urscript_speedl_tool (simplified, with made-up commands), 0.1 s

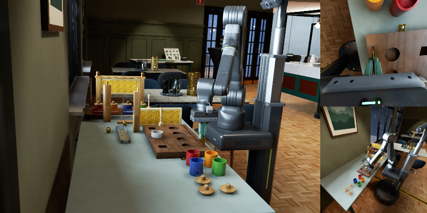R 208 431 1365, 0 100 0, -98 0 -19, 4. Base. Camera 503, 1 22 98, 100 -4 0

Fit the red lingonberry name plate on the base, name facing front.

speedl(in_tool([-0.012, 0.007, 0.006, 0.00, 0.00, 0.00]), a=5)
rq_move(255)
set_base([0.000, 0.000, 0.00])
